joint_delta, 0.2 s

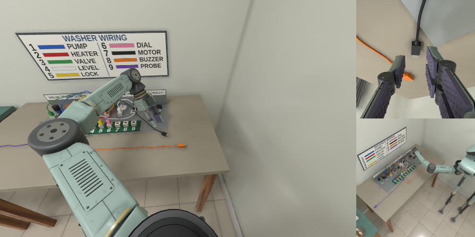R joints -53 99 92 75 54 96 -80, 752 61 77, -26 -38 -89, 83 -56 -1, 29. Torso joints 600. Base. Head -5 42. Camera 240 -7 554, 74 -6 -67, -9 -100 0

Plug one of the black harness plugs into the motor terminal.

R498496501504501492495500 B500500500 E499500
